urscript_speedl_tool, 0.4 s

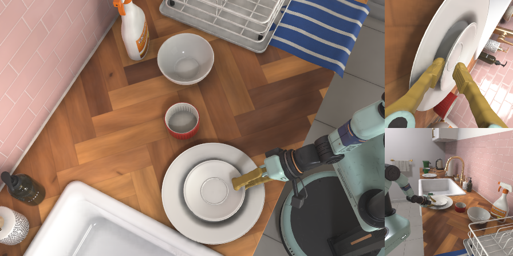R 69 1043 270, -82 54 -19, -53 -84 -12, 16. Camera 1992, -4 93 37, 100 5 0

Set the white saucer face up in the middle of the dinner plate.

speedl(in_tool([-0.008, 0.051, -0.103, 0.00, -0.01, 0.01]), a=5)
rq_move(163)
